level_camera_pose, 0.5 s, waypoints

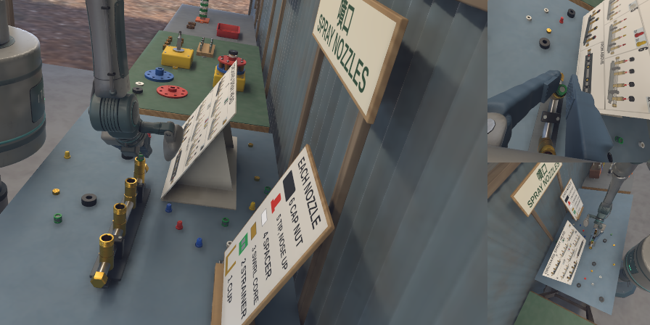R -160 521 929, 11 69 71, 99 -11 -5, 15. Base. Camera 1460, 8 48 87, 99 -16 0
R460630482511569571599489495015 B500500500

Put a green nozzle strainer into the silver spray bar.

R460631482511569571599489495010
